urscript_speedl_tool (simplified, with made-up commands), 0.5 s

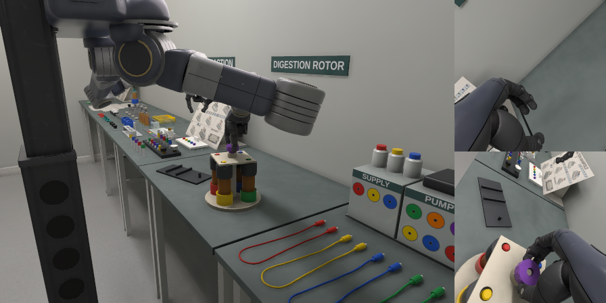R 15 277 974, 0 100 1, -17 -1 99, 30, tips 14 24 124, 24 69 125, 5 69 125, -10 41 56, -22 41 51. L -129 212 1333, 0 100 0, -93 0 -36, 36, tips 15 -21 124, 24 -72 126, 6 -73 125, -10 -40 66, -21 -39 60. Base. Camera 1245, 0 29 96, 100 1 0

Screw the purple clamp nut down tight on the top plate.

right: speedl(in_tool([-0.001, 0.001, 0.002, 0.01, 0.00, 1.44]), a=5)
right: rq_move(214)
right: set_thumb([0.000, 0.000, 0.000])
right: set_index([0.000, 0.000, 0.000])
right: set_middle([0.000, 0.000, 0.000])
right: set_ring([-0.001, 0.003, -0.002])
right: set_little([-0.001, 0.002, -0.001])
left: speedl(in_tool([-0.001, 0.000, 0.000, 0.00, 0.00, 0.00]), a=5)
left: rq_move(158)
left: set_thumb([0.000, 0.000, 0.000])
left: set_index([0.000, 0.000, 0.000])
left: set_middle([0.000, 0.000, 0.000])
left: set_ring([0.000, 0.000, 0.000])
left: set_little([0.000, 0.000, 0.000])
set_base([0.000, 0.000, 0.000])
